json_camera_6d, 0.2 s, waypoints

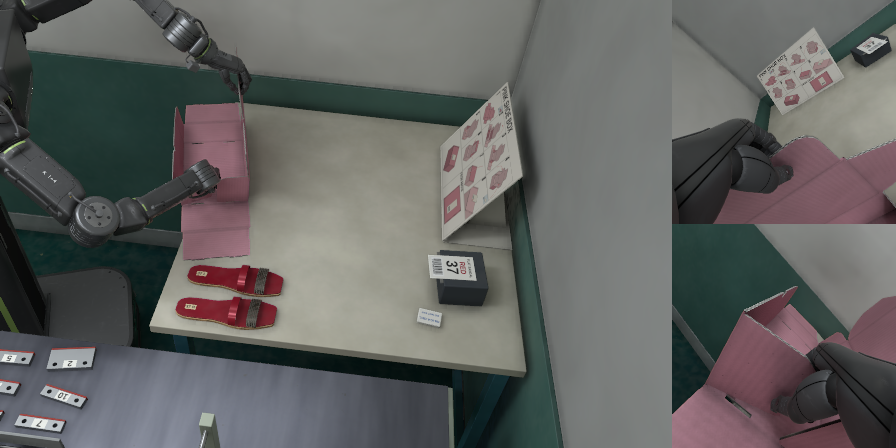R -366 -94 1749, -5 57 82, -14 -82 56, 0, tips 12 36 104, 19 44 105, 1 47 106, -11 39 102, -23 41 92. L -256 -337 1596, 3 69 73, -97 21 -15, 0, tips 13 -45 101, 17 -55 104, 4 -56 105, -11 -58 102, -24 -59 92. Base. Camera 2045, 6 -70 -71
{"right": {"position": [-0.366, -0.094, 1.749], "rotation": [-0.989, 0.085, -0.121, -0.139, -0.815, 0.562], "gripper": 0.000, "thumb": [0.012, 0.036, 0.104], "index": [0.019, 0.044, 0.105], "middle": [0.001, 0.047, 0.106], "ring": [-0.011, 0.039, 0.102], "little": [-0.023, 0.041, 0.092]}, "left": {"position": [-0.256, -0.337, 1.596], "rotation": [0.255, 0.698, -0.669, -0.966, 0.207, -0.153], "gripper": 0.000, "thumb": [0.013, -0.045, 0.101], "index": [0.017, -0.055, 0.104], "middle": [0.004, -0.056, 0.105], "ring": [-0.011, -0.058, 0.102], "little": [-0.024, -0.059, 0.092]}, "base": [0.000, 0.000, 0.000]}

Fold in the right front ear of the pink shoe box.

{"right": {"position": [-0.364, -0.093, 1.753], "rotation": [-0.993, 0.043, -0.114, -0.099, -0.825, 0.556], "gripper": 0.000, "thumb": [0.019, 0.062, 0.090], "index": [0.016, 0.027, 0.096], "middle": [0.004, 0.035, 0.099], "ring": [-0.011, 0.039, 0.102], "little": [-0.023, 0.041, 0.092]}, "left": {"position": [-0.268, -0.334, 1.597], "rotation": [0.264, 0.693, -0.671, -0.962, 0.238, -0.132], "gripper": 0.000, "thumb": [0.017, -0.063, 0.091], "index": [0.017, -0.047, 0.101], "middle": [0.004, -0.045, 0.101], "ring": [-0.011, -0.054, 0.101], "little": [-0.023, -0.056, 0.092]}, "base": [0.000, 0.000, 0.000]}
